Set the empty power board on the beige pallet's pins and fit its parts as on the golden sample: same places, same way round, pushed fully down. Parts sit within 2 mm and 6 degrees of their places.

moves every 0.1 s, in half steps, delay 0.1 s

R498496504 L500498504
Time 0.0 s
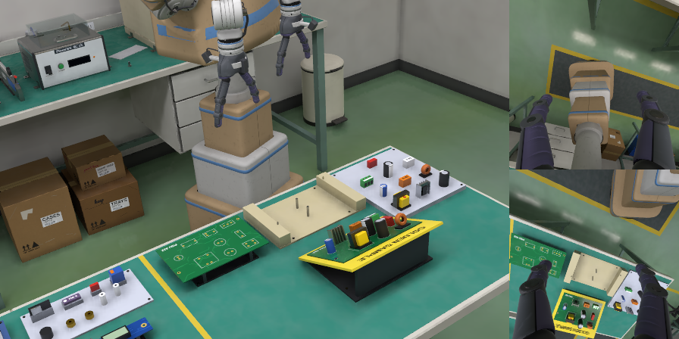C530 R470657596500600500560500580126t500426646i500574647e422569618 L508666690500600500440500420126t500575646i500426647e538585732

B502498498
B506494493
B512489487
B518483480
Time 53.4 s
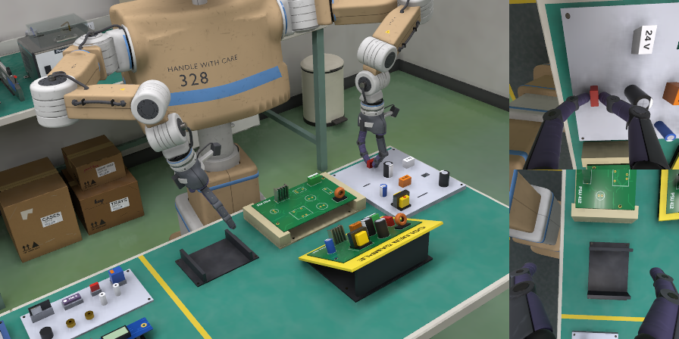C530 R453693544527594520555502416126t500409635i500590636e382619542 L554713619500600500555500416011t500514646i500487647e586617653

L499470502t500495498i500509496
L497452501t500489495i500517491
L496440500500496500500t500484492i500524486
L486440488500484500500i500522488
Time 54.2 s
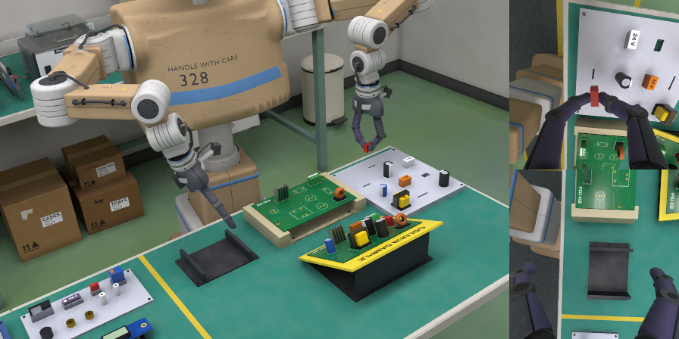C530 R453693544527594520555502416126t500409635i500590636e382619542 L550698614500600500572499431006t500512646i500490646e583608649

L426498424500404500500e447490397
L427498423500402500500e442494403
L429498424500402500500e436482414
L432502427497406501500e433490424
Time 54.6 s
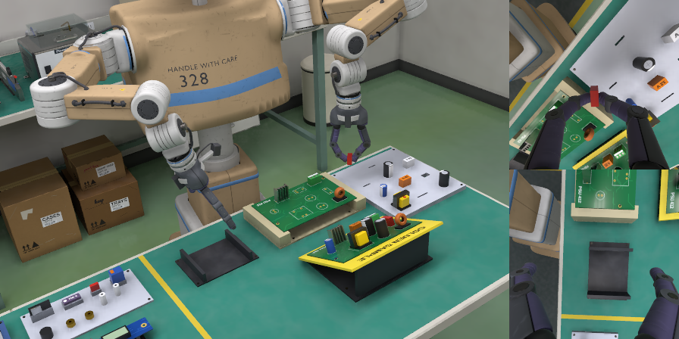C530 R453693544527594520555502416126t500409635i500590636e382619542 L536698598501600501600500490006t500512646i500490646e573606628

L438508433498412499500
L451520451497432501500
L470526471497458501500
L488526489497480501500
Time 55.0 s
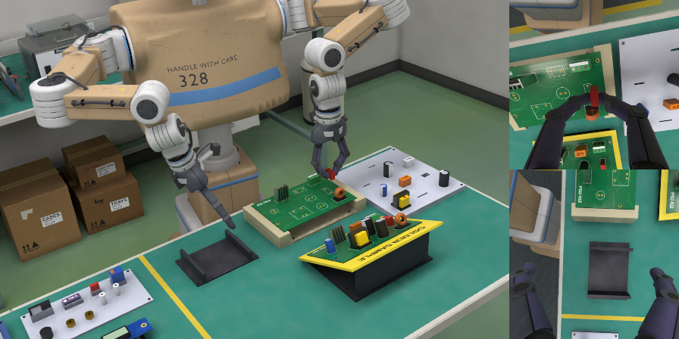C530 R453693544527594520555502416126t500409635i500590636e382619542 L524700585500600501590499544006t500512646i500490646e560607614

L497518496
hold
L501500503
hold
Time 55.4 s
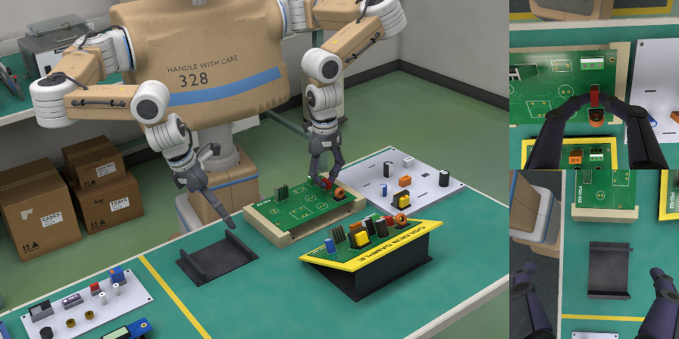C530 R453693544527594520555502416126t500409635i500590636e382619542 L521705583500600500583500555006t500512646i500490646e558610612

hold
L499498502
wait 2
L500498504
hold
L501498503
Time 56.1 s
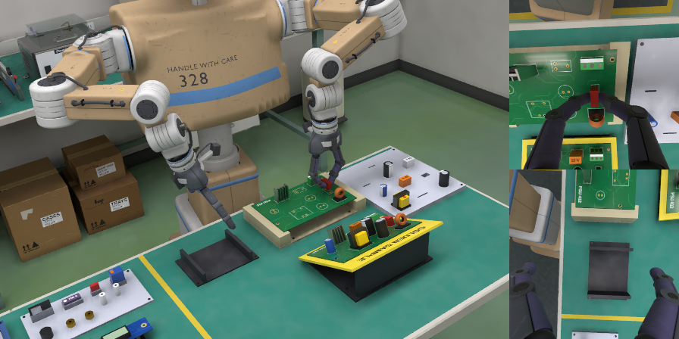C530 R453693544527594520555502416126t500409635i500590636e382619542 L521705583500600500583500555006t500512646i500490646e559610612

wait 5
L501498503
L503500499502500501500
L505502498
L503504499
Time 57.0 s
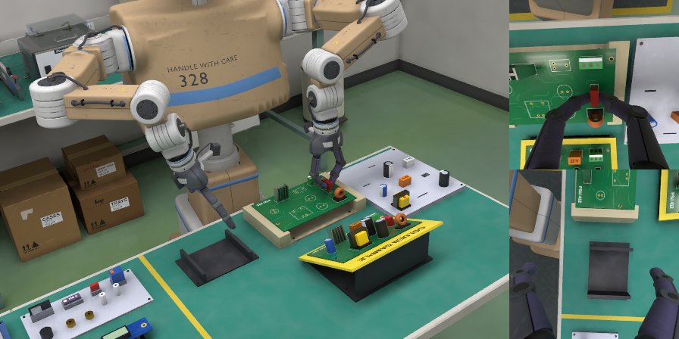C530 R453693544527594520555502416126t500409635i500590636e382619542 L522705582500600501583500555006t500512646i500490646e559611612

L501506503
L498510504
L498510504
L499508502
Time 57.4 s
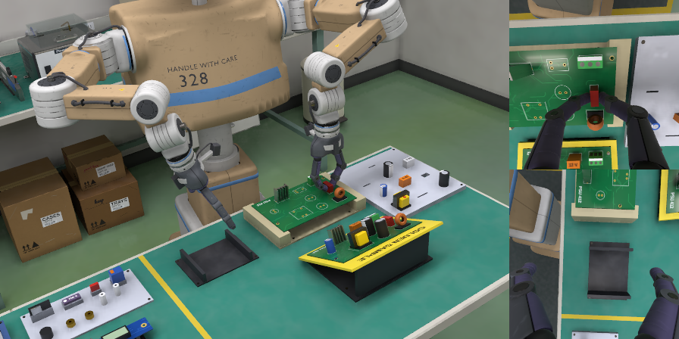C530 R453693544527594520555502416126t500409635i500590636e382619542 L522707582499600501583500555006t500512646i500490646e559612612

L499498502
hold
hold
hold
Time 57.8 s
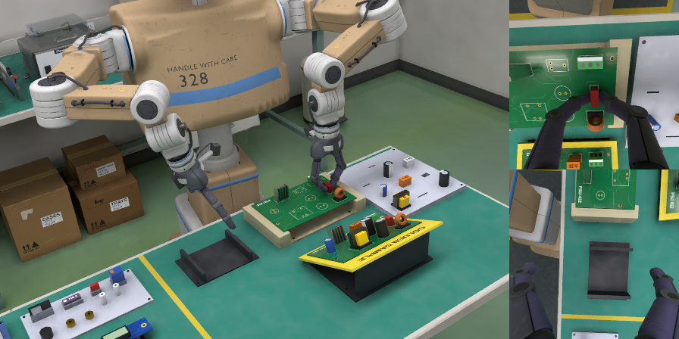C530 R453693544527594520555502416126t500409635i500590636e382619542 L522708582500600501583500555006t500512646i500490646e559612612

L501498503
hold
Lt500487494i500518492
Lt500495498i500507497
L499496502t500501500i500499500
Lt500503500i500497500
L499494502t500505500i500496500
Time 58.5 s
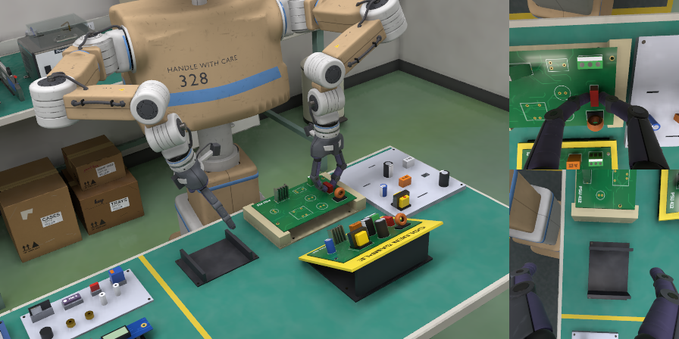C530 R453693544527594520555502416126t500409635i500590636e382619542 L522707582500600501583500555009t500514646i500488647e559612612

L499484502t500515500i500484500
L501472503t500513500i500486500
L509462505500492500500t500508500
L522456509500480500500t500502500
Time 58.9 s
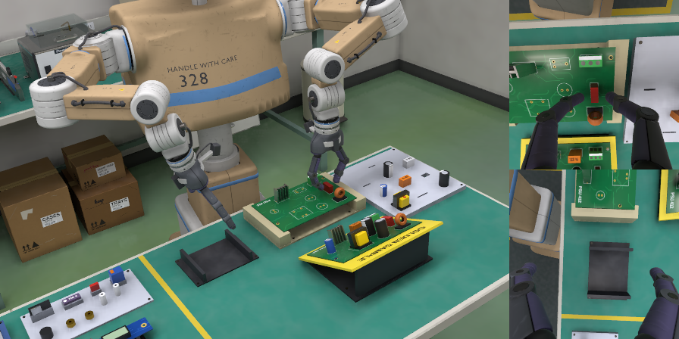C530 R453693544527594520555502416126t500409635i500590636e382619542 L522704582500600501583500555035t500527646i500475647e559611612

L554464514500452500500e536476539
L581480521500426500500e544482549
L602492525500408500500e552492560
L607496527498402499500e552504565
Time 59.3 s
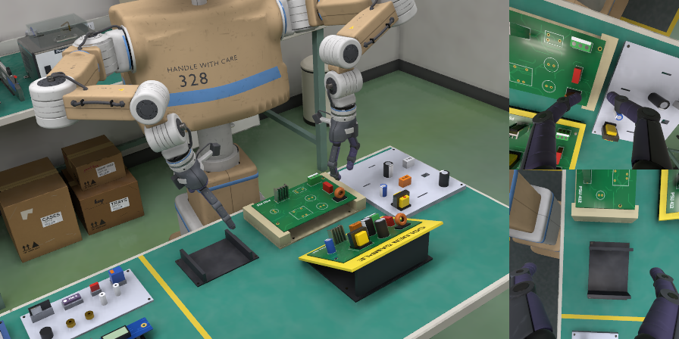C530 R453693544527594520555502416126t500409635i500590636e382619542 L534698585499600500556500583038t500528646i500473647e566606620

L613498528499398497500e550512566
L612500527501398498500e544516563
L607508527501402498500e535522554
L601518527501408498500e528524546
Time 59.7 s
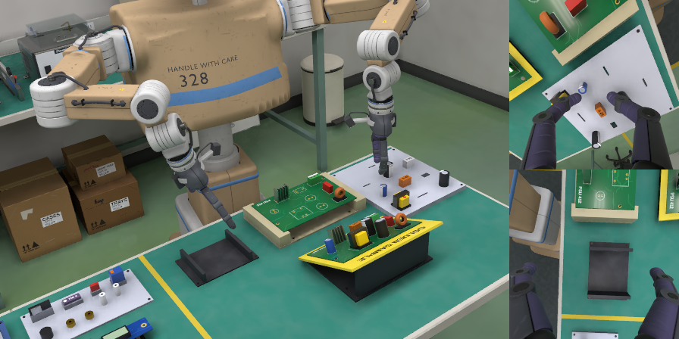C530 R453693544527594520555502416126t500409635i500590636e382619542 L558699590499600500487500599038t500528646i500473647e577607634

L575528520499430497500e516524526
L547536513499454497500
L520532505499480497500
L505524503
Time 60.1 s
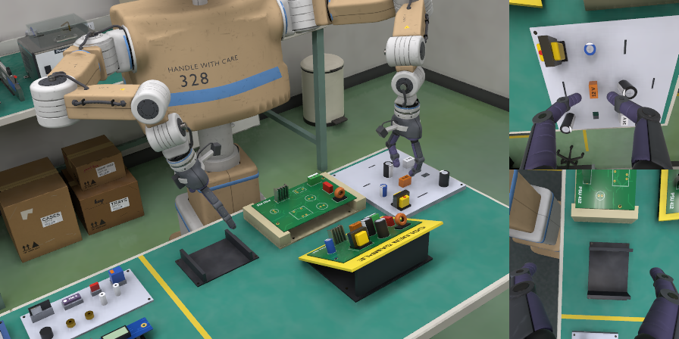C530 R453693544527594520555502416126t500409635i500590636e382619542 L572705593500600500446500584038t500528646i500473647e581612641

L497512501
hold
L496498503500500500500
hold
Lt500495500i500505500
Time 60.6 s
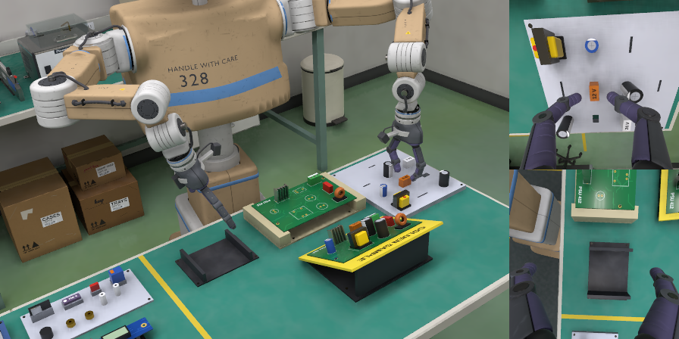C530 R453693544527594520555502416126t500409635i500590636e382619542 L572708593500600500445500584038t500528646i500473647e581614641

L497502501
L497510501t500495500i500505500
L497518501t500495500i500505500
L497520501t500495500i500505500
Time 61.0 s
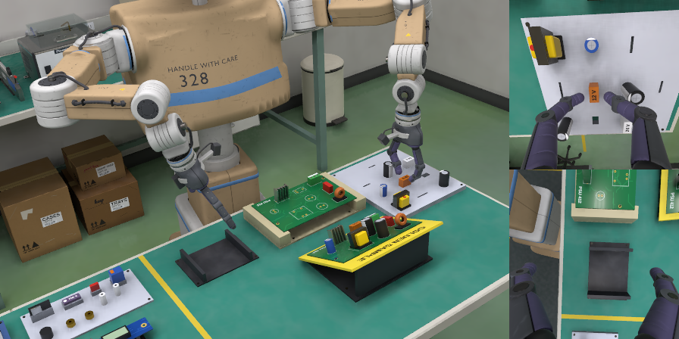C530 R453693544527594520555502416126t500409635i500590636e382619542 L572710593500600500445500584028t500523646i500477647e581615640

L497516501t500495500i500505500
L499508502t500495500i500505500
Lt500495500i500505500
Lt500495500i500505500
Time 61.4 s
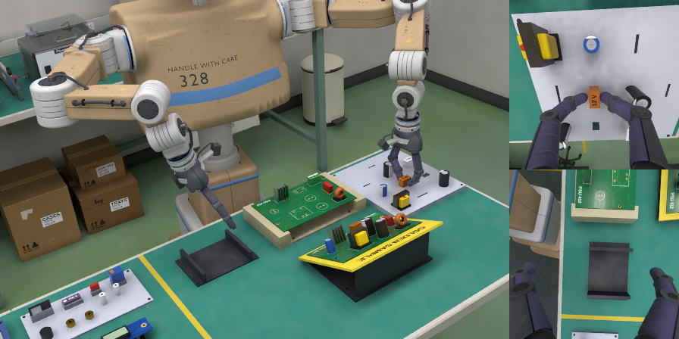C530 R453693544527594520555502416126t500409635i500590636e382619542 L572713593500600500445500584016t500516646i500483647e581617639

Lt500495500i500505500
L497496501t500496498i500508497
L497486501t500490495i500516492
L497472501t500485492i500524487
L497450501i500523489
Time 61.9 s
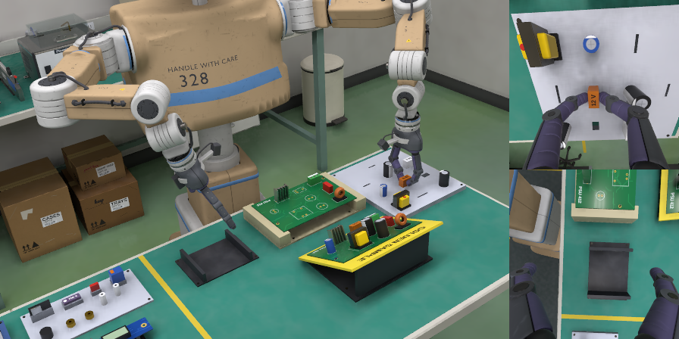C530 R453693544527594520555502416126t500409635i500590636e382619542 L572712593500600500445500584011t500514646i500486647e581617640

L496436500500502500500t500484493
L484434501500518500500
L470444498500538500500e489464490
L450464497501564498500
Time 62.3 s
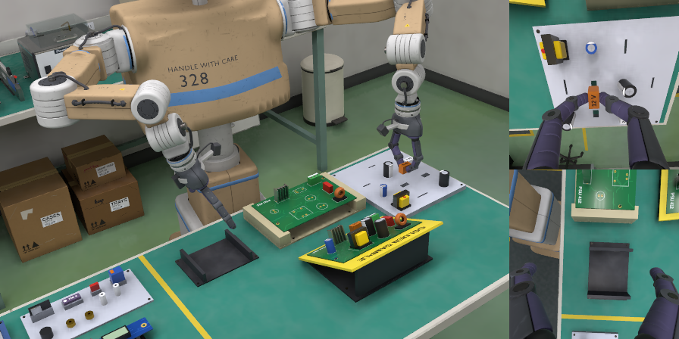C530 R453693544527594520555502416126t500409635i500590636e382619542 L572703593500600500447500585010t500513645i500486646e582612642

L434482493501586498500
L423494492502598501500
L424498491502600501500
L421498492502602501500e472486454
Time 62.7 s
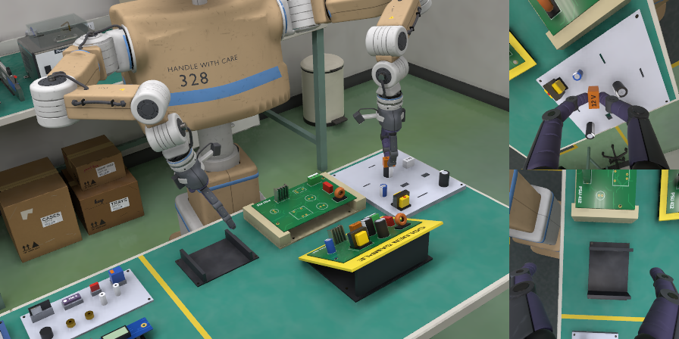C530 R453693544527594520555502416126t500409635i500590636e382619542 L559697592501600499501501600010t500513645i500486646e579607637

L423498492500598500500e469484455
L423496492499600502500e468486457
L423496492501600503500e464488455
L425496493502600501500
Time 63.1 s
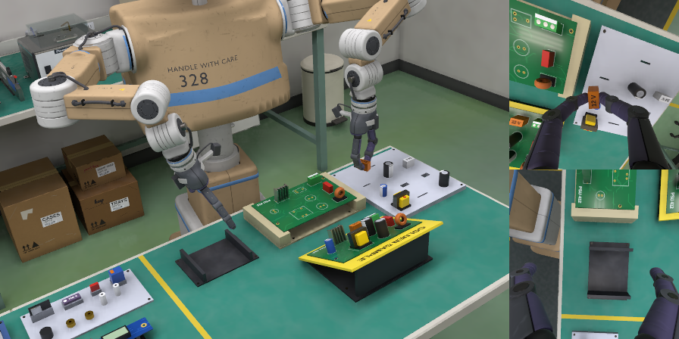C530 R453693544527594520555502416126t500409635i500590636e382619542 L543697590501600499567500574010t500513645i500486646e573604629

L422498494500600500500
L423498492500600500500
L425498493500600500500
L425498493501600503500e446488457
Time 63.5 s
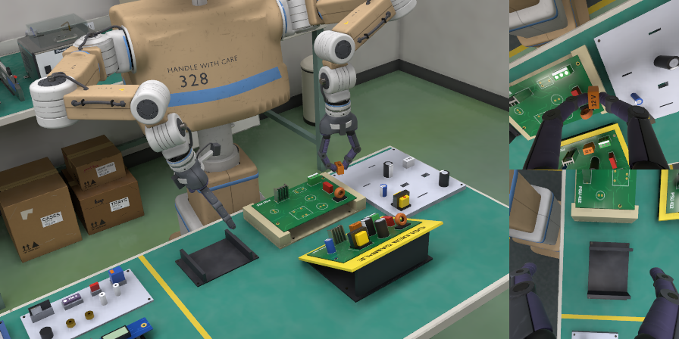C530 R453693544527594520555502416126t500409635i500590636e382619542 L528697588500600500599500512010t500513645i500486646e564602619

L425498493501600503500
L427502494499598502500
L428508495499594502500
L446520495500572500500
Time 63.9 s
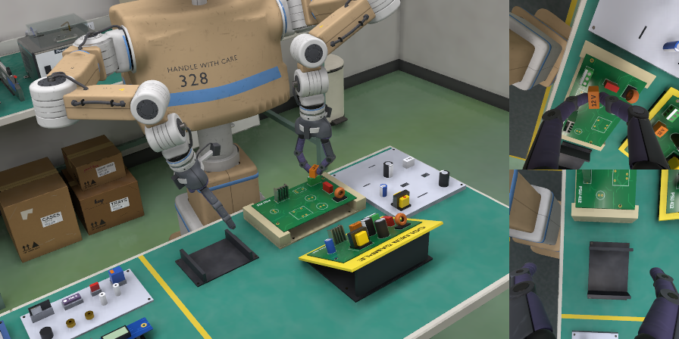C530 R453693544527594520555502416126t500409635i500590636e382619542 L512698586500600500582500443010t500513645i500486646e552600611

L463530497500550500500
L482528500497524501500
L495520502497508501500
L500510504
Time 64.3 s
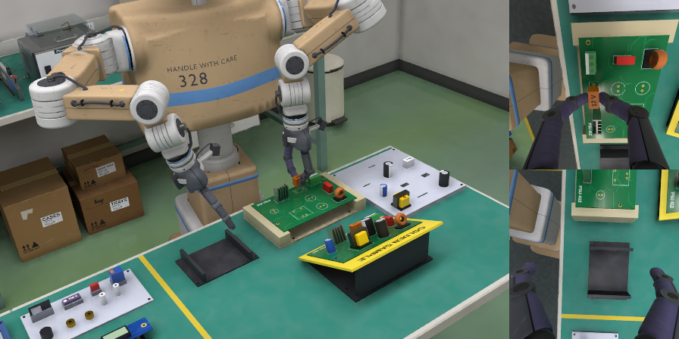C530 R453693544527594520555502416126t500409635i500590636e382619542 L504703585500600500555501417010t500513645i500486646e545603605

hold
L501498503
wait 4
L501498503
hold
hold
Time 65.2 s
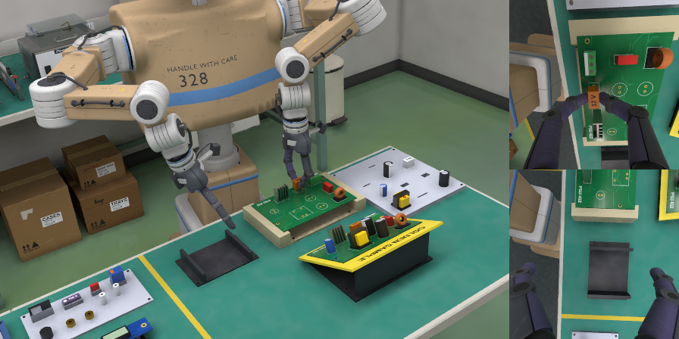C530 R453693544527594520555502416126t500409635i500590636e382619542 L504705585500600500555500416010t500513645i500486646e545604605

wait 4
L501498503501500498500
L501502503
L501504503
L501508503
L501510503
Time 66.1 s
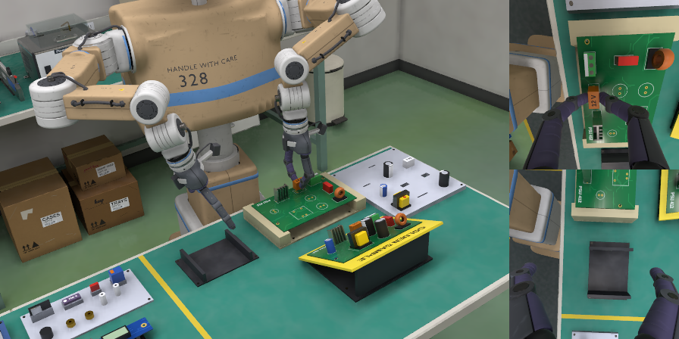C530 R453693544527594520555502416126t500409635i500590636e382619542 L504705586501600500555500416010t500513645i500486646e544605605

L501510503
L501506503
hold
L501498503
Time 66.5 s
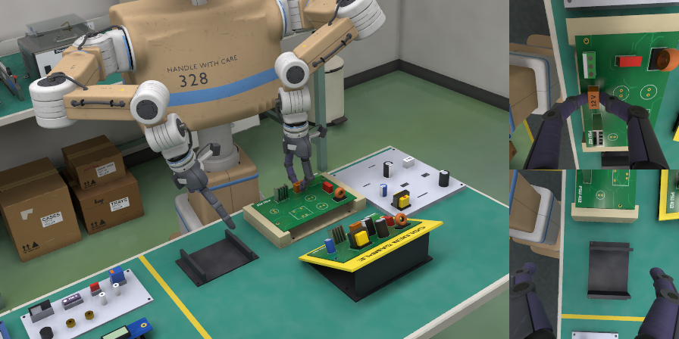C530 R453693544527594520555502416126t500409635i500590636e382619542 L504707586500600500555500416010t500513645i500486646e544607604

hold
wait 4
L501496503t500489495i500516493
Lt500497499i500505499
Lt500501500i500499500
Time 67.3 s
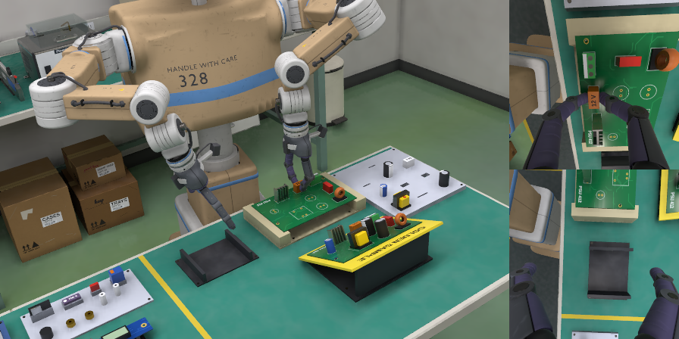C530 R453693544527594520555502416126t500409635i500590636e382619542 L504707586500600500555500416010t500513645i500486646e544606604

L499494502t500503500i500497500
L499484502t500506500i500495500
L501474503t500515500i500486500
L507462504t500513500i500488500
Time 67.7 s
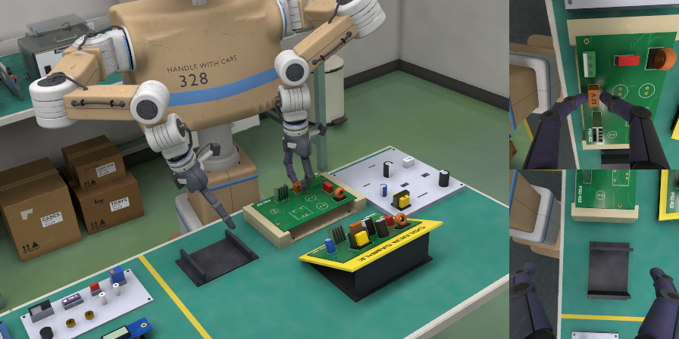C530 R453693544527594520555502416126t500409635i500590636e382619542 L504705585500600500555500416019t500518646i500482646e544606604

L521456502t500508500i500492500
L554462500
L586474499
L608488499
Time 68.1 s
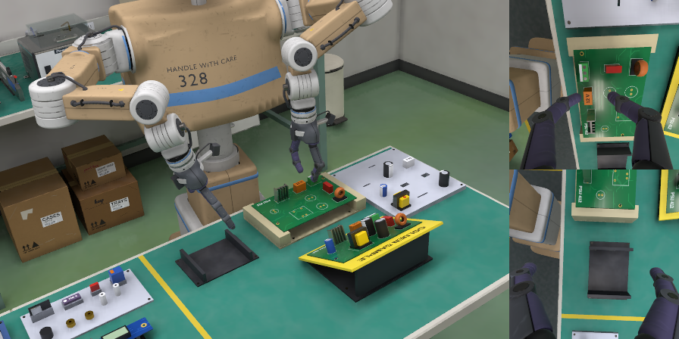C530 R453693544527594520555502416126t500409635i500590636e382619542 L509698585501600500555500416040t500529646i500472647e549600609

L623494497
L624498498500502500500e561498556
L623500500e549502549
L615510498e547518544
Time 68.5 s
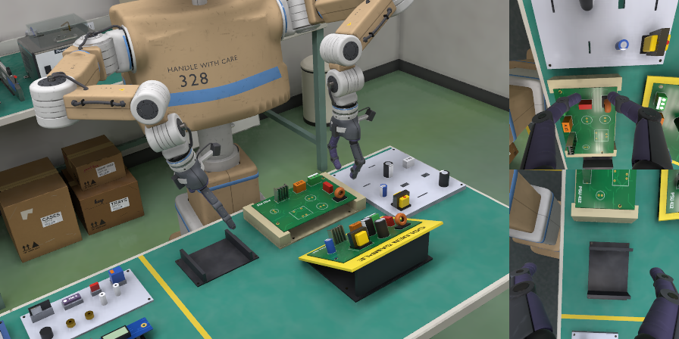C530 R453693544527594520555502416126t500409635i500590636e382619542 L536697584499600500554501416040t500529646i500472647e563600620

L606520500e541534534
L576530500
L542534501
L515530501
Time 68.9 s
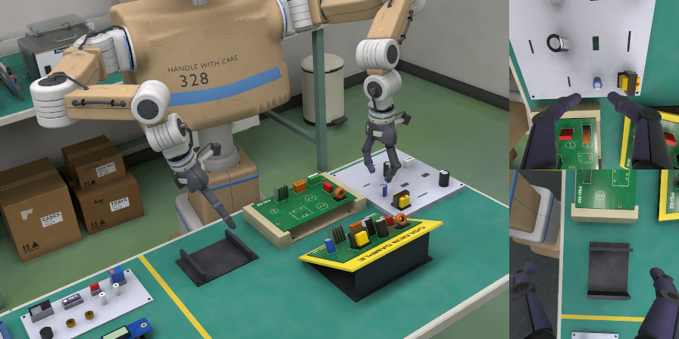C530 R453693544527594520555502416126t500409635i500590636e382619542 L554701583499600501554501416040t500529646i500472647e572604627

L502520501
L497508501
hold
hold
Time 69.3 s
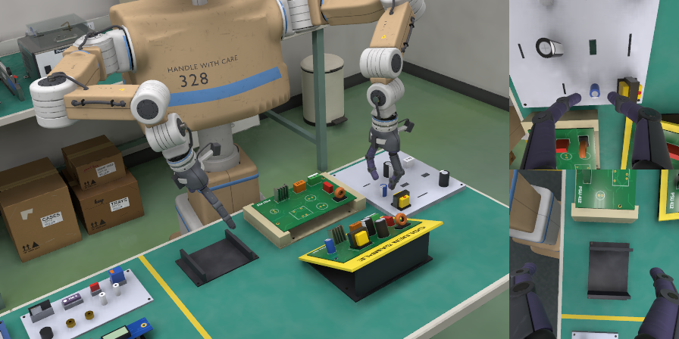C530 R453693544527594520555502416126t500409635i500590636e382619542 L556706583500600500554500416040t500529646i500472647e572608627

hold
hold
hold
L497496501
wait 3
L497504501t500495500i500505500
L497512501
L499518502t500495500i500505500
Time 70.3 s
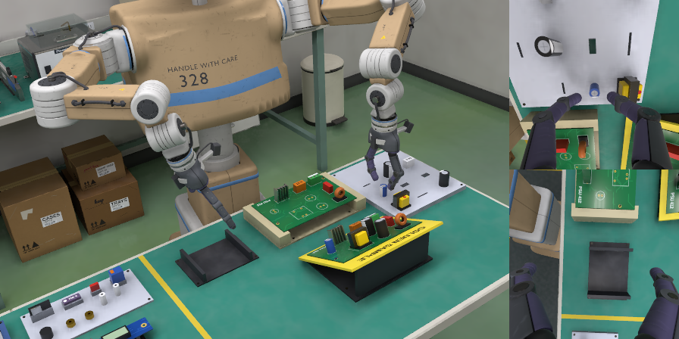C530 R453693544527594520555502416126t500409635i500590636e382619542 L556707583500600500554500416036t500526646i500474647e572608626

L499520502t500495500i500505500
L498516504t500495500i500505500e504524497
L498508504t500495500i500505500e506524501
Lt500495500i500505500e501512498
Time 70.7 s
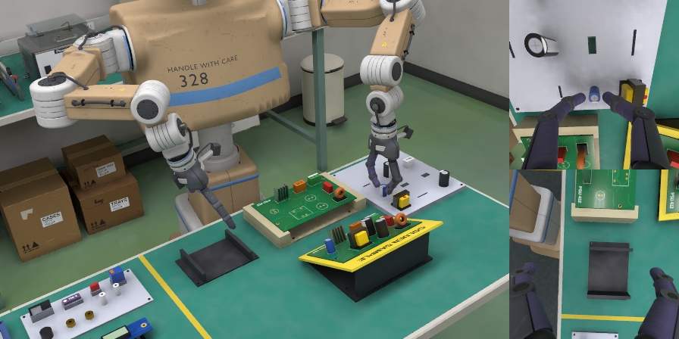C530 R453693544527594520555502416126t500409635i500590636e382619542 L556711583500600500554500416025t500521646i500479647e572611625

L499500502t500496500i500505500
Lt500495500i500505500
L499496502t500495500i500505500
L499484502t500497499i500505498
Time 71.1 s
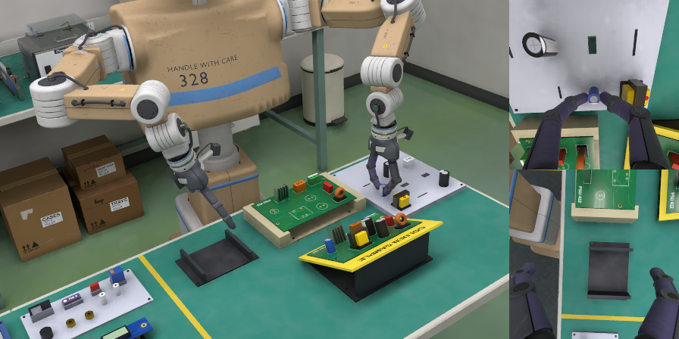C530 R453693544527594520555502416126t500409635i500590636e382619542 L556711583500600500554500416015t500516646i500484647e573612626

L498472504t500492496i500514494
L498454504t500486493i500523489
L496438500500502500500t500485493i500523489
L480432495500512500500t500485493i500523489
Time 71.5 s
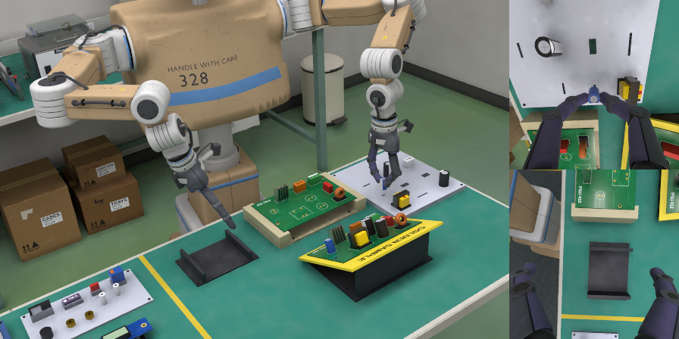C530 R453693544527594520555502416126t500409635i500590636e382619542 L556705583500600500554500416012t500514645i500486646e573610627

L458436490500526500500
L424454482502548501500
L397472473502566501500
L380488466500576500500
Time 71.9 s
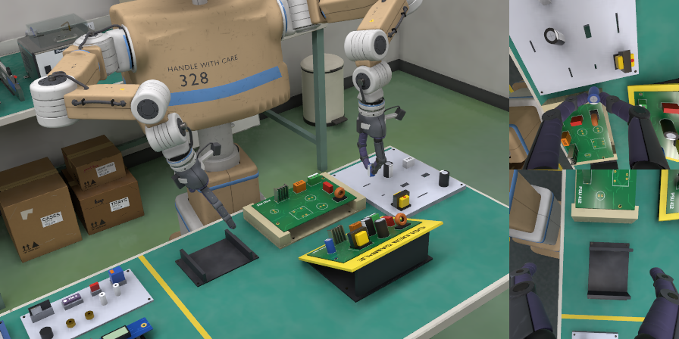C530 R453693544527594520555502416126t500409635i500590636e382619542 L546694580500600500532500405011t500514645i500486646e569602625

L374494465500580500500e417488429
L375498468499580502500e412488435
L377498469499582502500
L377498469499582502500
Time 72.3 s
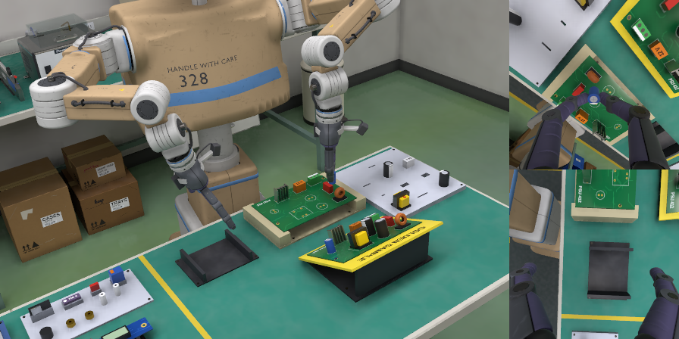C530 R453693544527594520555502416126t500409635i500590636e382619542 L523694574500600500483500401011t500514645i500486646e553599612

L376500466499582502500
L381510469499578502500
L393520473499570502500
L424532482499550502500
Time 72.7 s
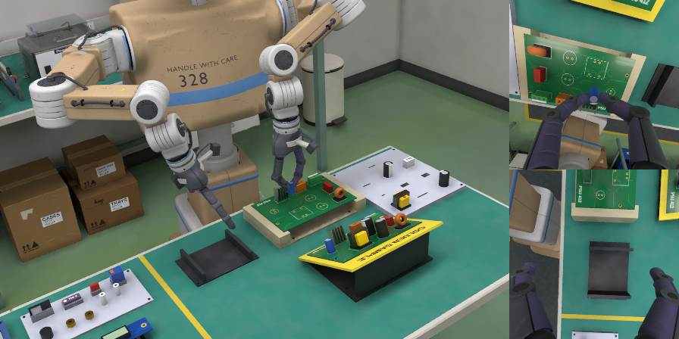C530 R453693544527594520555502416126t500409635i500590636e382619542 L496695566500600501428501430011t500514645i500486646e532599602

L456536489497530501500
L486530497497512501500
L497520501
L501510503
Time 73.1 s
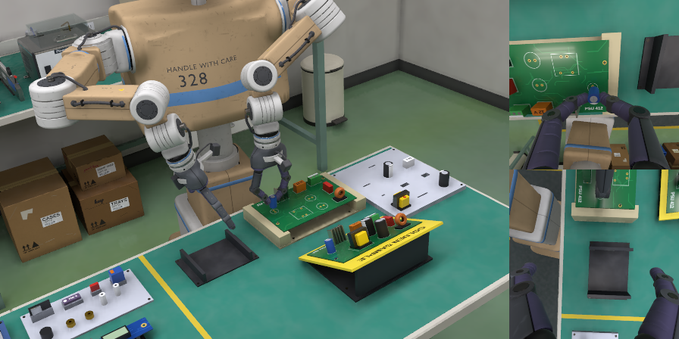C530 R453693544527594520555502416126t500409635i500590636e383619542 L487702564500600501416500446011t500514645i500486646e521604599

L501502503
hold
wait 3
L503498504
L504498504
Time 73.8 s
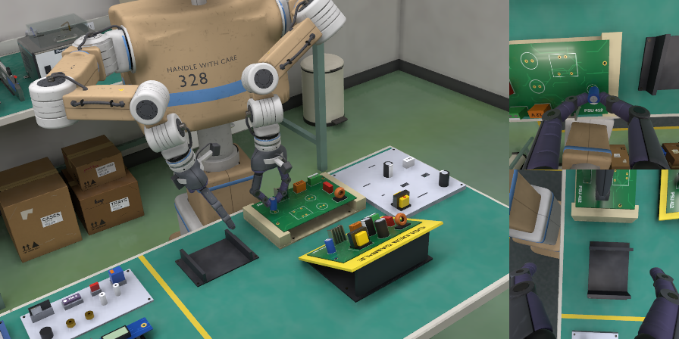C530 R453693544527594520555502416126t500409635i500590636e382619542 L487703564500600500416500445011t500514645i500486646e521605598

hold
hold
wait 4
L502498505501500498500
L501498507502502496500
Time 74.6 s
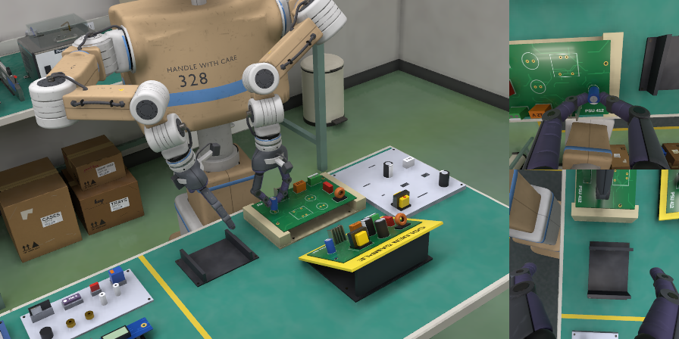C530 R453693544527594520555502416126t500409635i500590636e382619542 L487703564500600500416500445011t500514645i500486646e521605598

L499500506502502496500
L500504504
L501508503
L503508504
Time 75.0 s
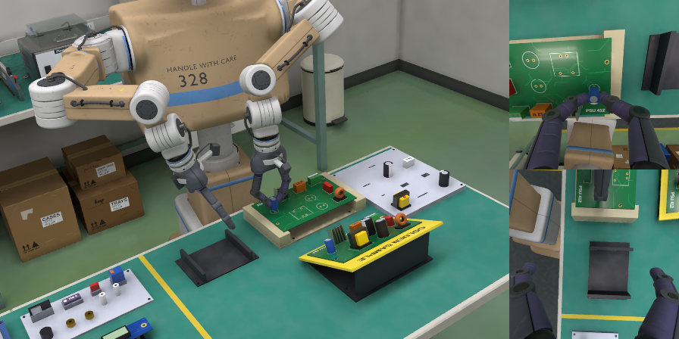C530 R453693544527594520555502416126t500409635i500590636e382619542 L487704565502600501416502446011t500514645i500486646e520605598

L501508503
L501508503
hold
L501496503
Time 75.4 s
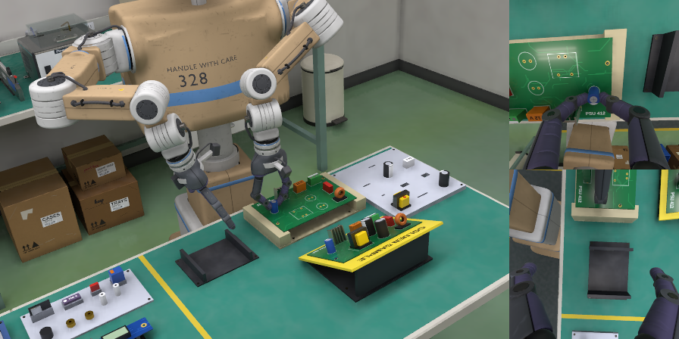C530 R453693544527594520555502416126t500409635i500590636e382619542 L487706565502600501416502446011t500514645i500486646e519607598

hold
hold
hold
hold
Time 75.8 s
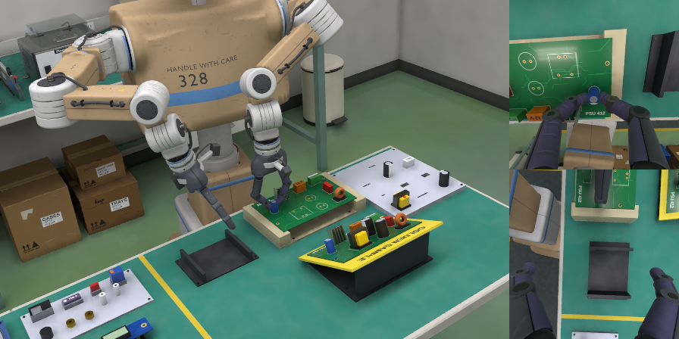C530 R453693544527594520555502416126t500409635i500590636e382619542 L487706564502600501416502446011t500514645i500486646e519607598

hold
Lt500490496i500517493
L502496505t500497499i500505498
Lt500501500i500499500
L501494503t500503500i500497500
L501484503t500505500i500495500
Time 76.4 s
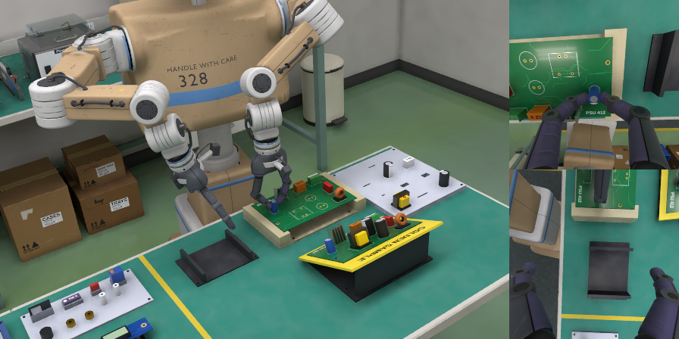C530 R453693544527594520555502416126t500409635i500590636e382619542 L487705565502600501416502446014t500515646i500485646e520607598

L503472504t500519500i500481500
L515462505t500523500i500476500
L533458506i500481500
L570470508t500509500
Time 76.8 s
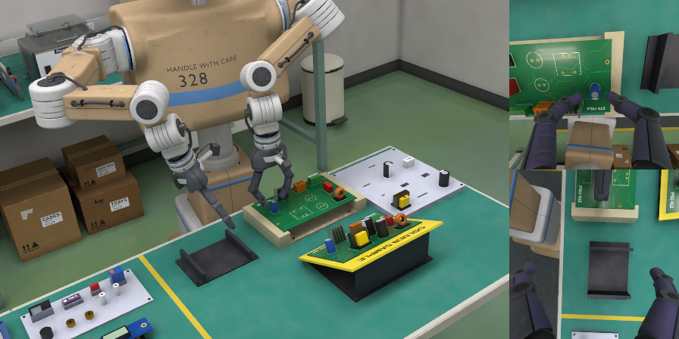C530 R453693544527594520555502416126t500409635i500590636e382619542 L488701565502600501416502446045t500532646i500470647e521603599

L606484511
L631494512499500502500
L637496513
L640498515
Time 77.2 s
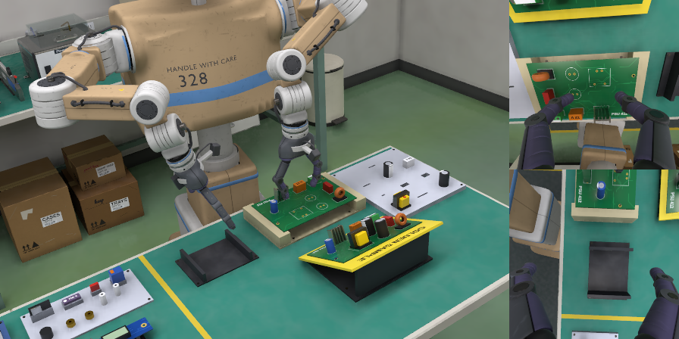C530 R453693544527594520555502416126t500409635i500590636e382619542 L507697566501600501416501446063t500540646i500461646e536599603

L636498515e582508542
L639498514498498499500e583522544
L639498514e574526544
L638502516e562530541
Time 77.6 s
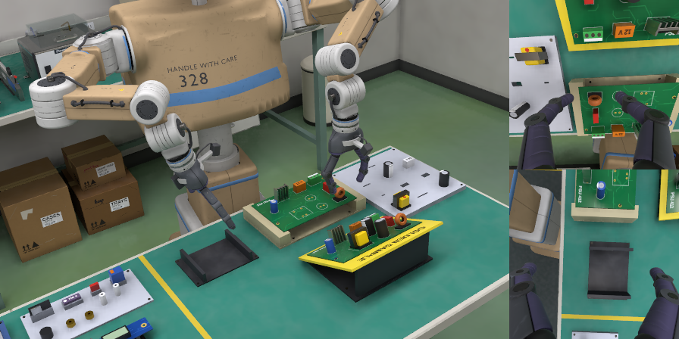C530 R453693544527594520555502416126t500409635i500590636e382619542 L535697568500600500416500446064t500541646i500460646e555600612

L625508514500500500500e547534531
L599520512e533538519
L565528508e517534506
L529526504
